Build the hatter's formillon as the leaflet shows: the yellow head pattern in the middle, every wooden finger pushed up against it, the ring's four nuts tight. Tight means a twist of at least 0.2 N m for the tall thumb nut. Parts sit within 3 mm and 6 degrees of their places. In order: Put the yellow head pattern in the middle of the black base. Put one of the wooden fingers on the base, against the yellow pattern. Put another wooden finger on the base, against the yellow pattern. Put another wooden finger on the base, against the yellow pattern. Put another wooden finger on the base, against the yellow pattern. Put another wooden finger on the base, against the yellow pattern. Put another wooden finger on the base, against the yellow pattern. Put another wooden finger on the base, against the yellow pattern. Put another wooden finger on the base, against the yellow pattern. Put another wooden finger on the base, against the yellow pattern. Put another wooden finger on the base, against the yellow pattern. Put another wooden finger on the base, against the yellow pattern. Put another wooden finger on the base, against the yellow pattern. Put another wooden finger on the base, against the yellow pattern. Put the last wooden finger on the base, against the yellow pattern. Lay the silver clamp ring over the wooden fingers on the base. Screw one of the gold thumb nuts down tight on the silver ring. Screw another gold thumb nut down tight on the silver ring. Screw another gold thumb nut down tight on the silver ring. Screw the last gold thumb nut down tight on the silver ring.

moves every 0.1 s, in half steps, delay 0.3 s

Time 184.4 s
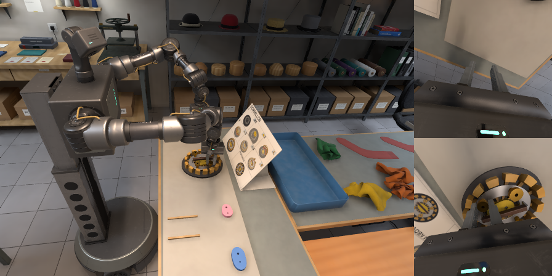C538 R521709466500600500402500519024e497616415 L502696541500600500407500463035e458599575

R499500498500620500500e501504493
R499500498500612500500
R499500498500572500500
hold
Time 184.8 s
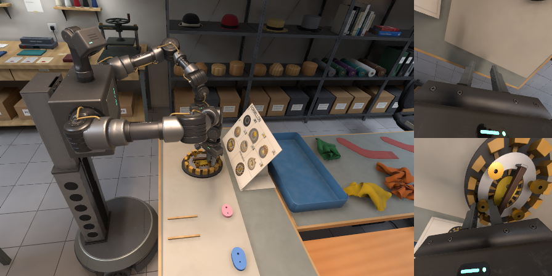C538 R521709466500600500453500588024e497617415 L502696541500600500407500463035e458599575

R499500498500504500500
hold
R499500498500500500510
R499500498500468500508
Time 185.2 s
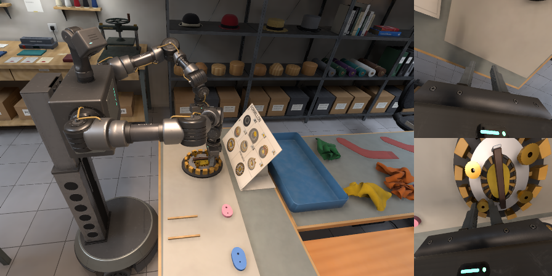C538 R521709466500600500483500599024e497619414 L502696541500600500407500463035e458599575

R499500498500420500500e498478505
R500500500500388500500
R498500501500380500500
R498500501500380500500e496472511
R500498500500380500500
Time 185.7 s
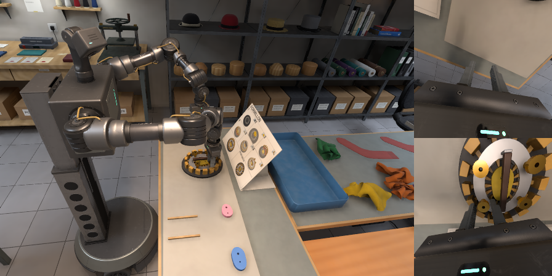C538 R521709466500600500448500585032e497615415 L502696541500600500407500463035e458599575

R500498500500380500500
R500500500500380500500e493470514
R500500500500380500500e496482511
R500498500500380500500e499494503
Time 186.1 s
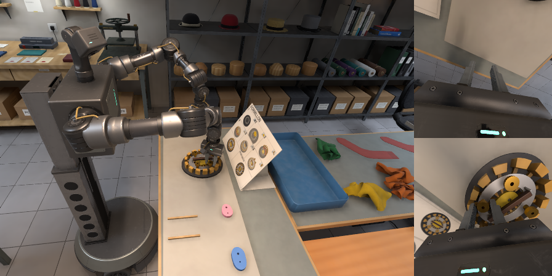C538 R520709466500600500401500512032e496610418 L502696541500600500407500463035e458599575

R500500500500380500500e499496498
R500500500500380500500e500502500
R500500500500380500500
R500498500500380500500e499496503
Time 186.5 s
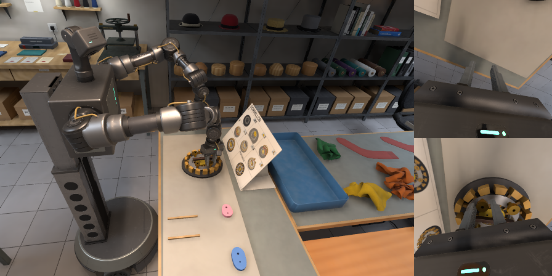C538 R520709466500600500428500430032e495607419 L502696541500600500407500463035e458599575

R500498500500380500500e501504497
R500500500500380500500e502506495
R500500500500378500500e500500500
R500500500500380500500e500500500
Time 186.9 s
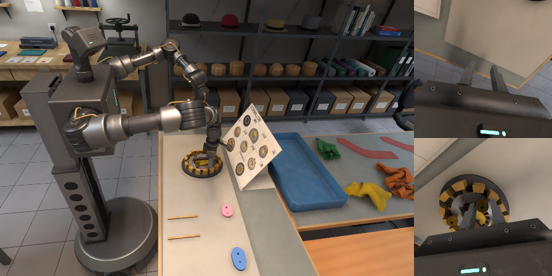C538 R520709466500600500521500402032e495607419 L502696541500600500407500463035e458599575

R498500501500378500500e501502497
R500498500500380500500
R500500500500380500500e500500500
R500500500500380500500e500502496
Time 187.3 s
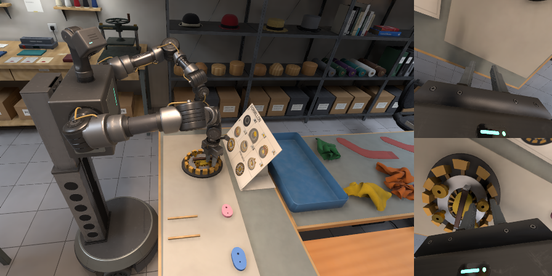C538 R520709466500600500584500445032e495607419 L502696541500600500407500463035e458599575

R500500500500380500500e500500496
R500498500500380500487e500500500
R498500501500442500500
R500500500500538500500
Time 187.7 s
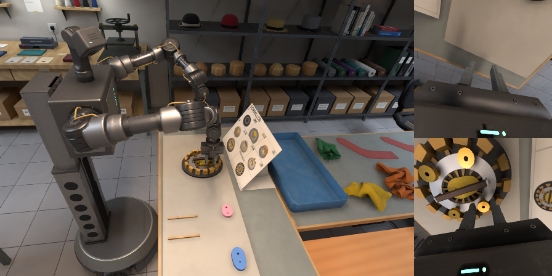C538 R521709466500600500595500532032e495607419 L502696541500600500407500463035e458599575

R500500500500600500500
R500500500501620502500
R500500500500620500500
R499500498500622500500
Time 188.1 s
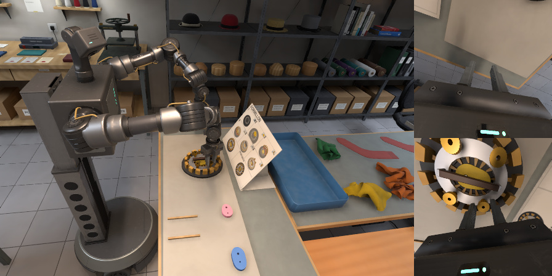C538 R520709466500600500590500544032e496610417 L502696541500600500407500463035e458599575

R500500500500620500500
R500500500500620500500e502512495
R500500500500622500492e500502504
R500500500500620500500e500498500
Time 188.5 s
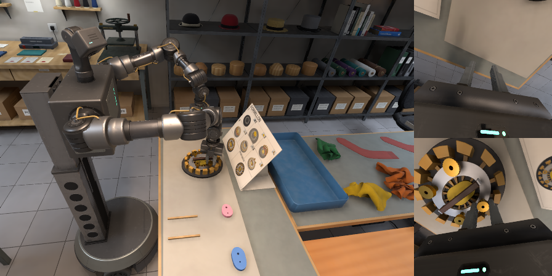C538 R521709466500600500585500448025e497616415 L502696541500600500407500463035e458599575

R500500500500620500500e500500500
R500500500500620500500e500502500
R499500498500622500500e500498500
R499500498500620500500e500500500
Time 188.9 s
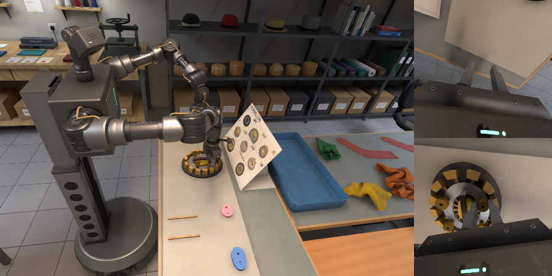C538 R521709466500600500513500401025e497616415 L502696541500600500407500463035e458599575

R500500500500620500500e500500500
R500500500500622500500e500500500
R498500501500622500500e500500500
R498500501500622500500e500498500
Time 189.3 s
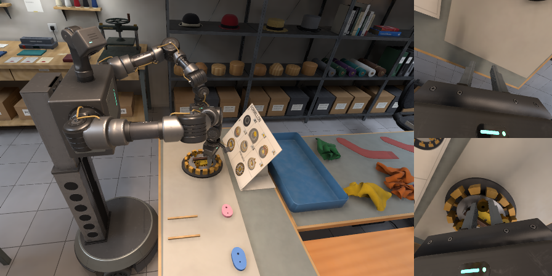C538 R521709466500600500431500428025e497616415 L502696541500600500407500463035e458599575

R498500501500618500500e501504497
R499500498500618500500e500500500
R499500498500622500500e500502500
R499500498500620500500e500502500
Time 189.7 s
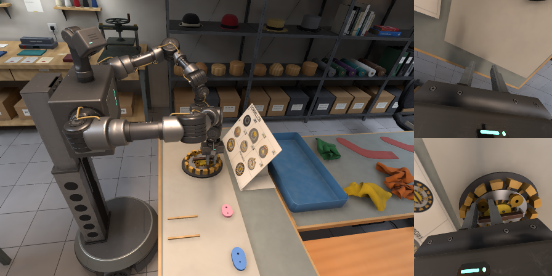C538 R521709466500600500400500499025e497617415 L502696541500600500407500463035e458599575

R498500501500620500500
R498500501500620500500e501508497
R498500501500590500500e500500500
R498500501500540500500
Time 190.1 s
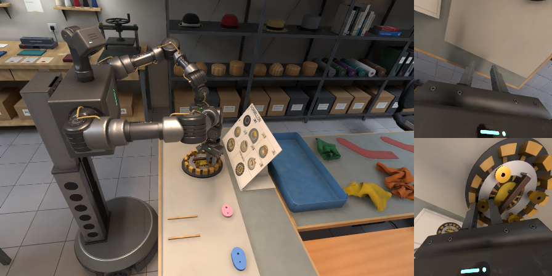C538 R521709466500600500436500577025e497618415 L502696541500600500407500463035e458599575

hold
hold
R498500501500450500510
R497500499500400500507e497476508
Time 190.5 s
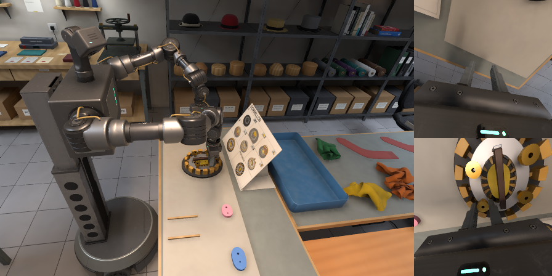C538 R521709466500600500483500599025e497618415 L502696541500600500407500463035e458599575

R497500499500380500500
R500498500500378500500
R502500499500380500500e495470513
R502500499500380500500
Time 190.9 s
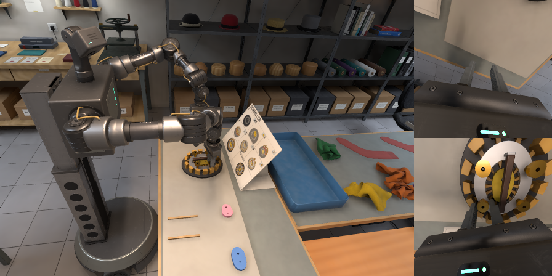C538 R520709466500600500440500580035e497614416 L502696541500600500407500463035e458599575

R500498500500378500500
R498500501500380500500
R500498500500382500500e499496503
R499500498500380500500
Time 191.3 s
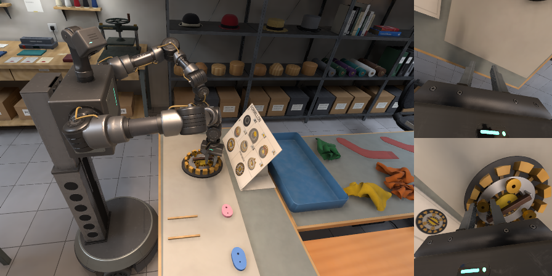C538 R520709466500600500400500492032e495608419 L502696541500600500407500463035e458599575

R501500497500380500500e500500500
R500500500500380500500e501504497
R500500500500380500500e501502497
R500500500500380500500e500500500
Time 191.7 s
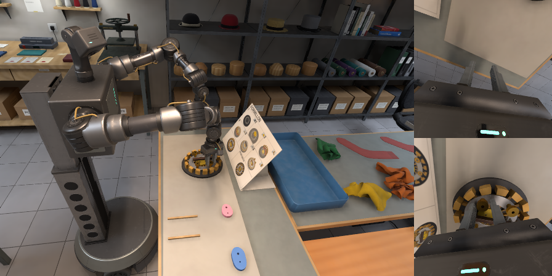C538 R520709466500600500444500417032e495607419 L502696541500600500407500463035e458599575

R500500500500378500500e501504497
R500498500500378500500e501502497
R500498500500380500500e500498500
R500500500500380500500e500500500
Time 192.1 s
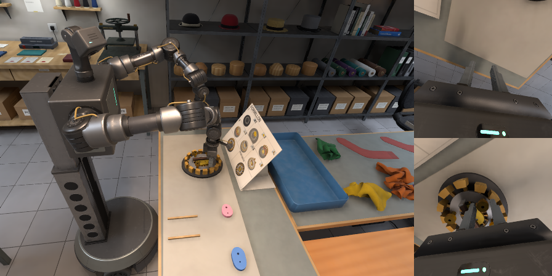C538 R520709466500600500519500402032e495608419 L502696541500600500407500463035e458599575

R500500500500380500500
R500500500500380500500e499496498
R498500501500380500500e502506495
R499500498500380500500e502506495
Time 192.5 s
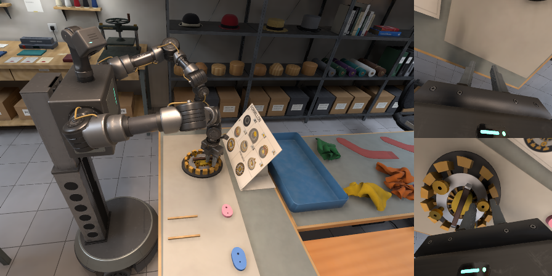C538 R521709466500600500593500463032e495607419 L502696541500600500407500463035e458599575

R500500500500380500500e500500500
R500500500500394500487
R500500500500478500500
R500498500500568500500
